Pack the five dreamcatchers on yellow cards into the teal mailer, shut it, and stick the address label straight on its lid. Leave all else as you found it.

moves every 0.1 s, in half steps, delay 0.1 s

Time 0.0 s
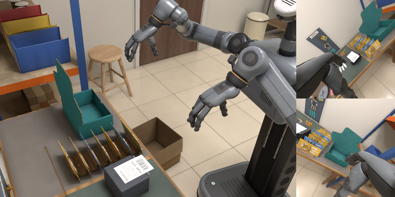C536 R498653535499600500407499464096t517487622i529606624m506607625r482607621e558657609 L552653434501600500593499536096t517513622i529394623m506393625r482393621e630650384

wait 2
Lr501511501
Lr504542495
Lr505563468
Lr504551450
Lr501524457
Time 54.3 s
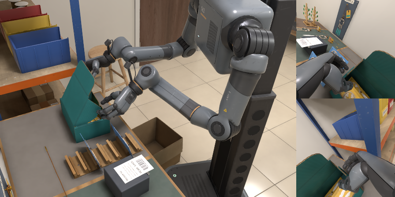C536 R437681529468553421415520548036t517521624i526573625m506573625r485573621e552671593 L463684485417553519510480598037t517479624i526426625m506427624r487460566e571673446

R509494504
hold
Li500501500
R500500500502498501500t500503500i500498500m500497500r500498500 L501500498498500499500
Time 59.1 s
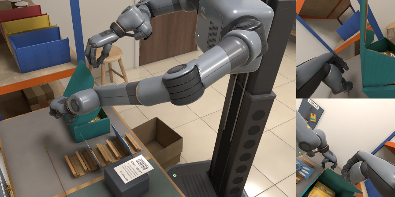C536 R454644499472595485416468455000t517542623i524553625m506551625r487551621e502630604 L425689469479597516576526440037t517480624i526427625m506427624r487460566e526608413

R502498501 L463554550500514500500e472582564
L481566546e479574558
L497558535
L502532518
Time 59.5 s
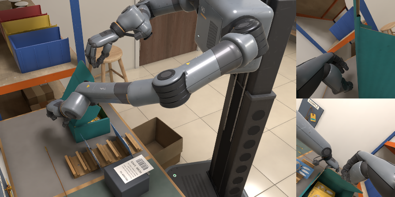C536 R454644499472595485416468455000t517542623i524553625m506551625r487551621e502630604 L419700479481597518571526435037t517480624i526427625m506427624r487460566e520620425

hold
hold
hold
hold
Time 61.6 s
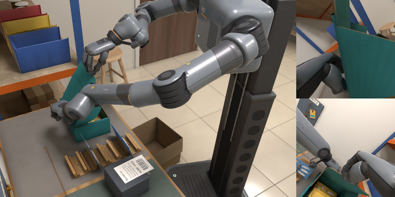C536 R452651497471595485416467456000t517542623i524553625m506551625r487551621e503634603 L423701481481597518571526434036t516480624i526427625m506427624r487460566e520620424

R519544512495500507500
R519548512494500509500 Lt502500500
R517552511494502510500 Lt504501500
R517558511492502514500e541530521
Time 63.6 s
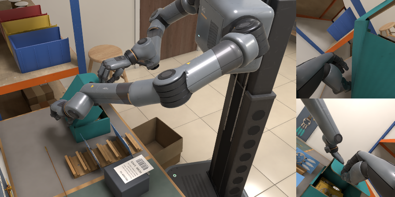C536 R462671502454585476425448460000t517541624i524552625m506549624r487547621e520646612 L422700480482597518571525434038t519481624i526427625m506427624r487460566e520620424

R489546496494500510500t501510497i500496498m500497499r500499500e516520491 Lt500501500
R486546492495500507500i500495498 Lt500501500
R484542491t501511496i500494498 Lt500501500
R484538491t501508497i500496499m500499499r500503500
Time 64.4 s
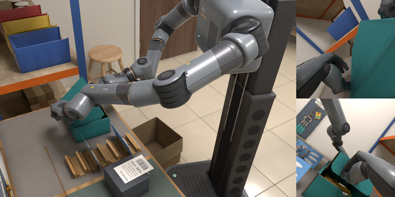C536 R457688500447580472429440462000t516542623i524552624m506550624r487551621e526653608 L422701481482597518571526434037t517480624i526427625m506427624r487460566e520620424

Rt502515494i499492497m500497498 Lt501501500
R498502499t501509497i500495498m500498499
Rt501501499i500499499m500501500
R500508500499500504500 Lt502502501
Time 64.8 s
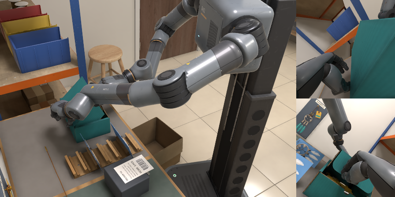C536 R457689500447580472429440462000t516543623i524552624m506550624r487551621e526654608 L423701481482597518571526434036t516479623i526427625m506427624r487460566e520620424

R503518503497500507500t500502499i500499500 L500502500500498500500
R505526504494500509500e513508501
R504526501494500510500 L500500500
R506524502494500510500 L497494501
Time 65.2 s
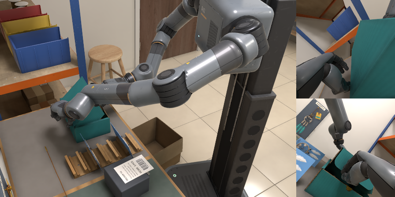C536 R458693501443576470433435464000t516542623i524553625m506551624r487551621e528655608 L423701480482597517571525435036t516480624i526427625m506427624r487460566e520619424

R506522502494500509500 L497486501
R504514501 L503462508
Rt501508497i499494497m500497499 L511440515t501500500e490418487
Rt503516493i499488495m500494497 L517444517t499499500e492420488
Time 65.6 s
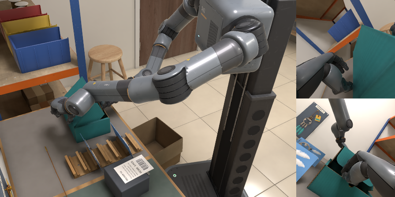C536 R459696501439572467436430466000t516545622i524554625m506552624r487551621e530657607 L423695482481597518571526435037t518481624i526427625m506427624r487460566e520616423

R499508502t504522490i499484493m500492496 L526464521e506468481
L532476523e527516465
L530476523e531532465
R498504499 L527474519
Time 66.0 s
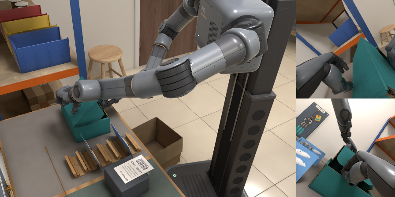C536 R459696501439572467436431466000t516547621i524554625m506551624r487551621e530657607 L429687486481597517571525435037t517480624i526427625m506427624r487460566e521607419

L529482524
L534496529
R498502499 L529510524
R500498500 L520520514
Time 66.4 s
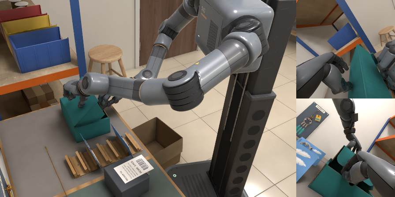C536 R459696501439572467436431466000t516548621i524554625m506551624r487551621e530657607 L435684492481597517571526435035t514479623i526427625m506427624r487460566e526614414

R505490504503498499500 L513524510
R512480509504500495500 L510526506t504502500
R515474521507500488500m500493497 L509528506t505502500
R517476537510500480500 L507526505500500500500
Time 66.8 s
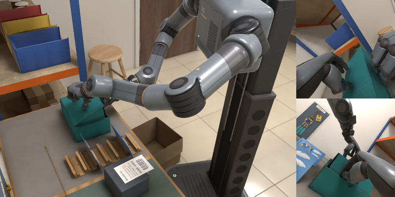C536 R461694503441575469434433465000t516547622i524553625m506551624r487551621e531656609 L438688493481597517571526435035t515478623i526427625m506427624r487460566e528618413

R514474551512500477500 L505528504
R510472562515500474500e489438556 L503528503t503503501
R500464569516500472500e477418558 L501526503
R491456572516500470500 L502526501
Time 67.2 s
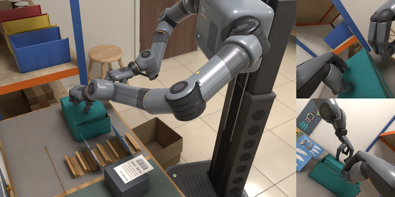C536 R464688515456587476424450459000t516547622i524553625m506551624r487551621e531647619 L439692493481597517571526435036t518479623i526427625m506427624r487460566e529622414

R480452556516500470500t503513495i499489496m500495498 L518498499502500501500
R466452536516500472500t501504498i500494498m500498499 L542458497505502504500
R455456516517500472500t500498500i500498500m500499500 L551444486512504509500t499500500
R449462503517498472500t500498500m500499500 L545458468521506517500t498499500
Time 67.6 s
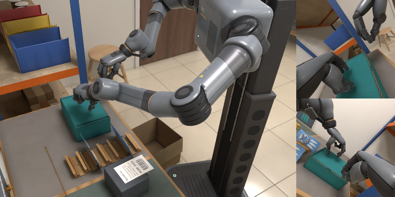C536 R459678526475596487416472454000t516545622i524554625m506551625r487551621e524628628 L444688494479596520570529435038t519481624i526427625m506427624r487460566e533624411

R444472490516496472500i500499499m500500499 L532478457527508519500
R437484479514494475500m500501500 L527488455528510522500t498499500
R436492470513492479500 L523490458528510522500
R440496467512492481500e439482441 L524494456528510522500
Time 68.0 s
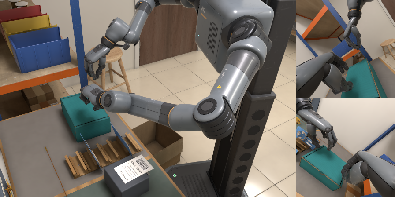C536 R447673523494600497414494449000t516543622i524554625m506552624r487551621e510618621 L451682486467586539560551438036t517480624i526427625m506427624r487460566e547626402

R443498464511492483500i500498500m500499500 L524492456528510522500
R444498463511492483500 L524492456528510522500
R445500461510494485500 L525492454530508523500
R446502457509494488500 L527494455530506523500
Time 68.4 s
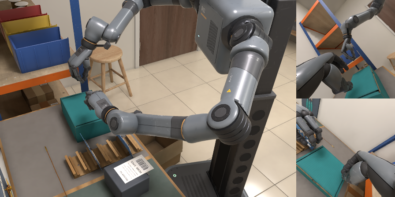C536 R435672516508600506418510444000t516543622i524554625m506551625r487551621e498615607 L456679477458570558546571447036t517480624i526427625m506427624r487460566e556627398

R449504456506494490500 L534494453528504522500
R451504455506494490500 L539492451528502522500
R451506455507494492500 L545492447528496522500
R451506455507494492500 L553494444529490520500
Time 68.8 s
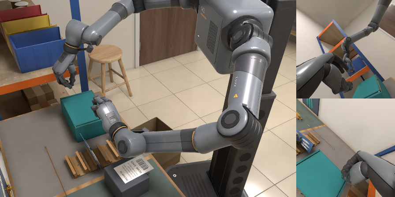C536 R424673506517598512422520441000t516543622i524554625m506551625r487551621e490615590 L463677467449548571532587463036t517480624i526427625m506427624r487460566e563630397

R464504466504496495500 L561496445527484517500
R484502485 L568498448523478513500
L571500453519472507500
L571500462516468504500e572486492
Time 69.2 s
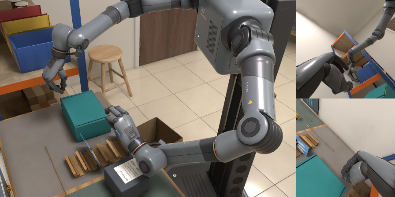C536 R418674500520597515424525440000t516543622i524554625m506551625r487551621e487615575 L476675455435529570525595484036t516480624i526427625m506427624r487460566e576633395

Ri500498499 L567500467513466499500
L562502469509464495500
L559506470507464494500
L558504474505466493500
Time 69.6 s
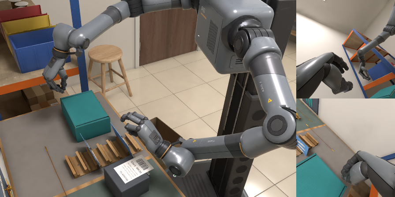C536 R418674501519597515424524440000t516543622i524554625m506551625r487551621e487615576 L490675447419525553529596499036t516480624i526427625m506427624r487460566e592628394

L558502478506466491500
L558504478506466491500
L556504477506466491500
L555502475506466491500e530472501
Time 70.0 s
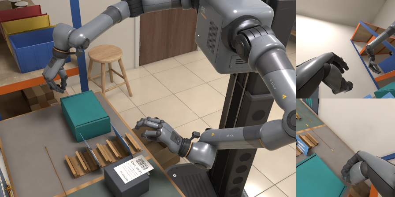C536 R418674501519597515424524440000t516543622i524554625m506551625r487551621e487615576 L503676441410529531534594511036t516480624i526427625m506427624r487460566e603622394

L555504475506464491500e523476501
L555504477505464493500
L541502484502474494500
hold
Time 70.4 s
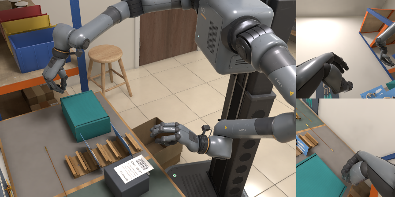C536 R418674501519597515424524440000t516543622i524554625m506551625r487551621e487615576 L514677434406534508535591523036t516480624i526427625m506427624r487460566e609617394

hold
L498500499
Lt500498500i500502500
L493526497502500501500t500494500i499506500m500504501
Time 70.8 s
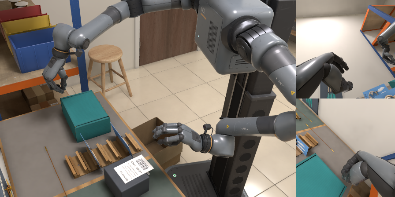C536 R418674501519597515424524440000t516543622i524554625m506551625r487551621e487615576 L515677434406535506535591524036t516480624i526427625m506427624r487460566e610616394

R500498500 L481568493i499506500
R500498500503498499500 L474594490t500495500m500505500
L471598486t500497499i500503499m500502499
R498500499500500500500 L466578482500500500500t501491497i500505498m500505498r500500498
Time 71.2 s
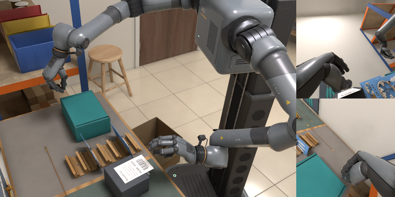C536 R418674501519597516424525439000t516543622i524554625m506551625r487551621e487615575 L511691432406534506534591524025t517473624i525433625m506431625r487460566e610628398

R500500500 L463550479t500499500i500500499m500502500r500500501
L473524483t500502501i500498501r500500501
L488506491r500500501
R500500500 L499500497
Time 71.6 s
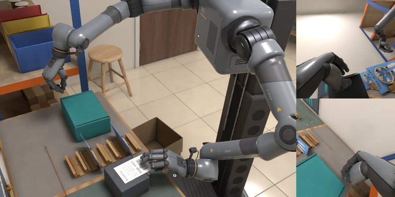C536 R418674501519597515424525440000t516543622i524554625m506551625r487551621e487615575 L505701429406534507534591524021t517472624i525434625m506434625r487460567e606639402

hold
Lt500498500i500502500
Lt500494500i499507500m500505500
hold
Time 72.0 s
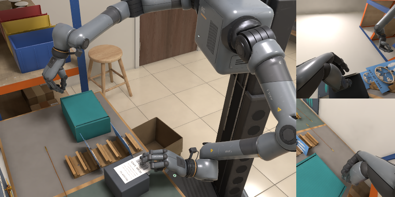C536 R418674501519597516424525440000t516543622i524554625m506551625r487551621e487615575 L505701429406534507535591524021t517472624i525434625m506434625r487460567e606639402

Lt500494500i499507500m500505500
Lt500495500i499507500m500505500
Lt500495500i499507500m500505500
Lt500495500i499507499m500505500
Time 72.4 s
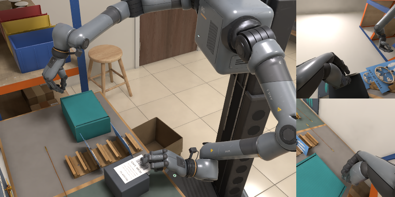C536 R418674501519597515424525440000t516543622i524554625m506551625r487551621e487615575 L505701429406534507535591524006t517464624i524443626m506440625r487460567e606639402

Lt500495500m500500499
Lt500498499m500502499
Lt501495498i500505498m500504498r500500498
Lr500500497
L502492501t501496499r500500497
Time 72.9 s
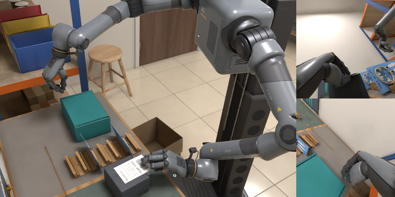C536 R418674501519597515424525440000t516543622i524554625m506551625r487551621e487615575 L505701429406534507534591524000t517461624i524447625m506442625r487460566e606639402

L505476504r500500497e500480489
L510462506r500500497
L513452510t501495498
L511442511t501496499i500503500r500499498
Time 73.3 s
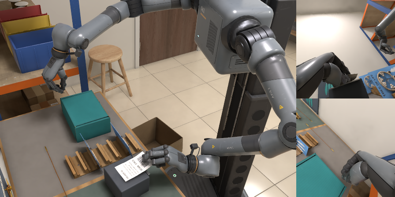C536 R417674501519597516424525440000t516543622i524554625m506551625r487551621e487614575 L506695429406534506535591524000t517461624i524448624m506444624r487460562e607635400

L506434511t501497499i500502500m500501500
L503426514
L501422518i500503499
L501440513t501496499r500500501
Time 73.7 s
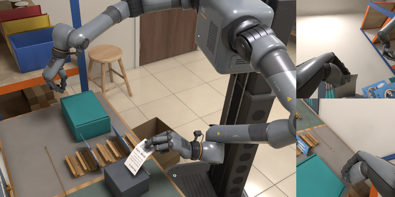C536 R418674501519597516424525440000t516543622i524554625m506551625r487551621e487614575 L507680432406534506535590524000t517462624i524450625m506444624r487459560e609624396

L501474507
hold
hold
L498500499
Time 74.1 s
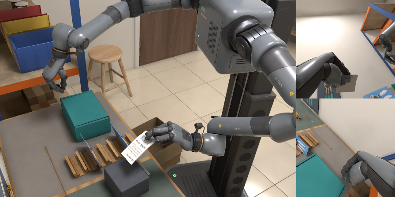C536 R418674501519597515424525440000t516543622i524554625m506551625r487551621e487614575 L507675433406534506535591524000t516462624i524450625m506444624r487459561e609618394

hold
L493498506500502500500e490502498
L460494529500504500500
L427490553500508500500
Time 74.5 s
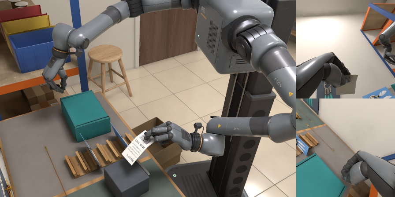C536 R418674501519597515424525440000t516543622i524554625m506551625r487551621e487614575 L506675434406534507535591524000t516462624i524450625m506444624r487459561e608619394

L413488562500508500500
L412488564500508500500t501495498i500500499
L415488567500508500500t501494498m500502499r500500499
L418490571500508500500e444564523
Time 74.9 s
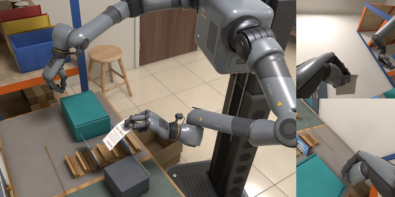C536 R417674501519597516424525440000t516543622i524554625m506551625r487551621e487614575 L487672448407534513536591522000t516462624i524450625m506444624r487459561e602632397

L421492574500506500500e438564527
L424494577501504498500e437562535
L428496583501504498500
L433498587
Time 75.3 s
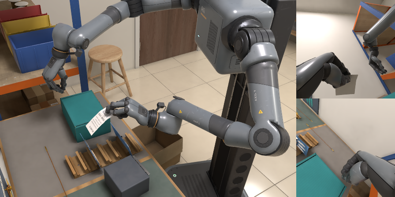C536 R417674501519597516424525440000t516543622i524554625m506551625r487551621e487614575 L470671464407533516536591521000t516462623i524450625m506445624r487459560e589647403

L438502591
L440504592
L441508593
L441510593e428534568
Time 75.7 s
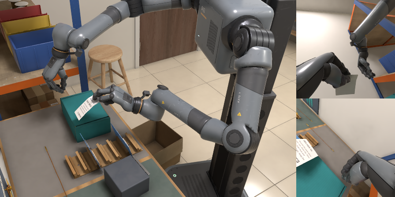C536 R418674501519597516424525440000t516543622i524554625m506551625r487551621e487614575 L458671482407533517536591521000t516462623i524450625m506445624r487459560e575659416

L443514594e428526572
L450518583e440518571
L471512551
hold
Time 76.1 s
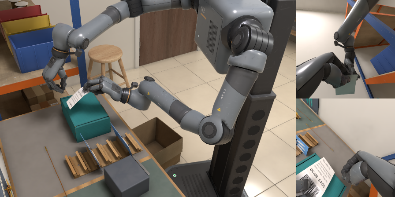C536 R417674501519597515424525440000t516543622i524554625m506551625r487551621e487614575 L445674503407533517536591520000t516462623i524450625m506445624r487459560e560665432

L503500499t502495499i500499500
hold
hold
L499502502502500501500
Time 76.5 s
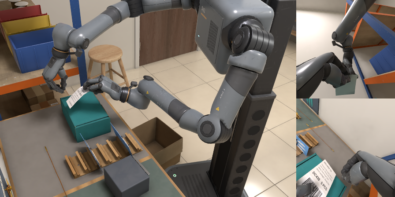C536 R418674501519597516424525440000t516543622i524554625m506551625r487551621e487614575 L445674503407533517537591520000t517462624i524450625m506445624r487459560e559665434

L503516503511496504500r500500501
L507530505522494511500
L508538507525494514500
R504506500501500498500 L507540509521496513500
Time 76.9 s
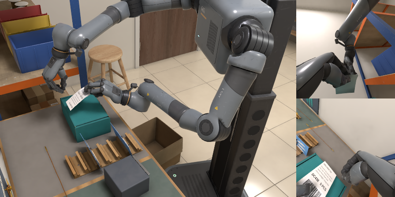C536 R418674501519597516424525440000t516543622i524554625m506551625r487551621e487614575 L446678504405527518531590531000t517462624i524450625m506445624r487459561e559667437

R527534498499500491500 L506540507512498507500
R552566495498500484500 L504540501
R565582494497500480500e510532508 L507540503
R561578492499500482500 L509538504
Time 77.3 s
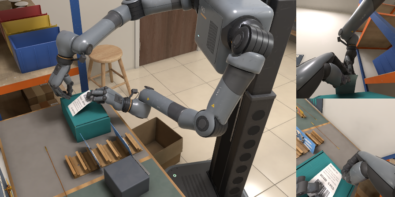C536 R425684500527595515426530439000t516543622i524554625m506551625r487551621e488618576 L447687505404521519527588538000t517462624i524450625m506445624r487459561e558669444

R539556494500500489500 L509538506
R514534497500500496500 L507536505
R500522500 L504522501
R499522502 L502508501
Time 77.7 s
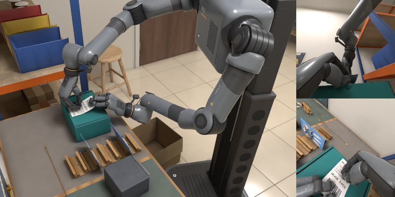C536 R432694499533593514429535439000t516543622i524553625m506550624r487551621e489623576 L448694506404521518526588538000t517461624i524450625m506445624r487459561e558669448

R501518503
Rt500502499
Rm500502501 Lt501495498i500501499r500500499
hold
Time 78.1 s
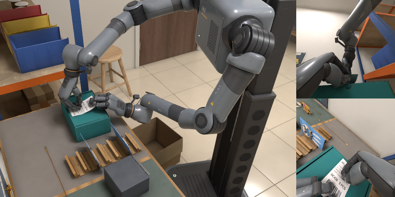C536 R432695499533593514428534439000t516541623i524551624m506549624r487551621e489624575 L449694506404521519527588538000t517461624i524449625m506445624r487459561e558669448

Lt501496499i500501500
Rt500502499i500502501 Lt500499500i500500501m500501500
L500504500t500501500m500499500r500500501
Rm500503501 L500500500t500502500i500499500m500499500
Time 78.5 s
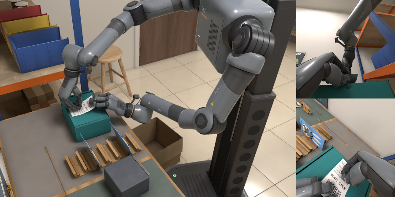C536 R432695499533593514428534439000t516541622i524551624m506549624r487551621e489624575 L449694506404521519527588538000t517460624i524448625m506444624r487459560e558669448

Lt500503500i500498501m500498500
R502514505 L500500500t500504500i500497501m500497500
Ri500503501 L500498500t500507500i501492500m500494500r500500501
Rt499502499 Lt500509500i501489500m500494500r500501503
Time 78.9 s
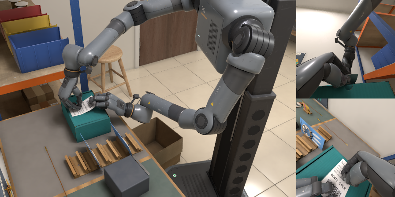C536 R432695498533593514428534439000t516541622i524550624m506549623r487551621e489624575 L449694506404521518527588538002t517462623i524446626m506442624r487459561e558669448

L502500501t500509500i501489500m500497500r500501504
Lt500509500i500496499m500500501
Rt500501499i500503501 L505502504t500509500r500500502
L509504506m500501500e500500496
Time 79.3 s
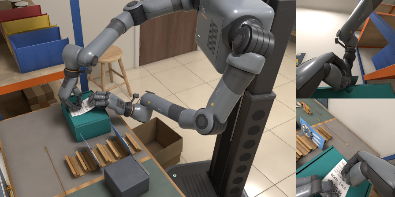C536 R432695498533593514428534439000t515541622i524550624m506549623r487551621e489624575 L448693506404521518527588539013t517467623i525437625m506438625r487460565e558669448

Ri500504501 L512506507r500500501
Rm500503502 L514508508t501507501
L517508511
L521506513
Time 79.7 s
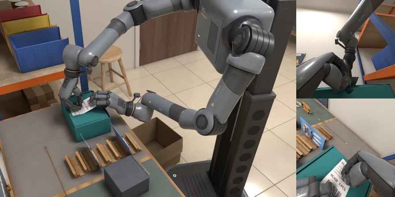C536 R432695499533593514429535439000t516539622i524550623m506548623r487549620e489624575 L450692506404521518526588538014t516469623i525438624m506439624r487460566e558669447

Rt501515495i500497499m500500501 L525506514t501506501
Rt504529487i499489495m500497498 L526502515
Rt506535481i499485492m500494497 L528500516
Rt506534482i499485492 L521500513
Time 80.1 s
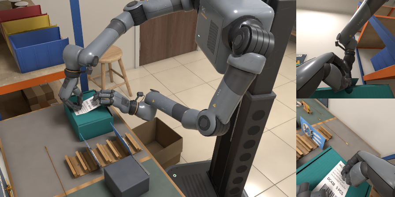C536 R432695499533593514429535439000t515542621i524549623m506547622r487549620e489624575 L454692509404521518527588538017t516472624i525438624m506439624r487460566e560670447

Rt506533482m500494497 Lt502503500
Rt506533482 Lt503501500
Rt505527486i499488494m500496498 Lt503500500
Rt503519491i499493497m500498499 Lt500495500
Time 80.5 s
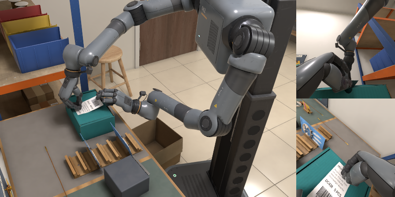C536 R432695499533593514428535439000t515544621i524549623m506548622r487549620e489624575 L456692510404521518527588538019t517474624i525438624m506439624r487460566e562670447

R497512501t502511495i500497499m500500501 Lt499494500
Rt501503498i500502501m500503502 L494504498
Rt500499500i500505502m500505503 L494506498
hold
